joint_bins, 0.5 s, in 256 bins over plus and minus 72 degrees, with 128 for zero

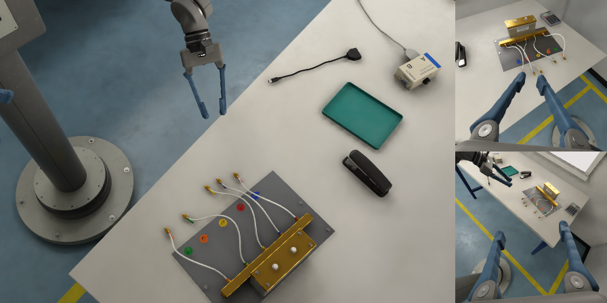R joints 86 53 -47 141 -126 95 -4, 425 -91 367, 58 54 -61, 80 -53 28, 124. L joints 32 53 -13 115 -143 88 -28, 610 313 189, 68 -33 -65, -52 -85 -11, 27. Camera 1066 -107 1133, -33 34 -88, 69 73 3

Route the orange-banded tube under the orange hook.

128 128 128 128 128 128 128 255 161 119 84 119 105 132 172 55
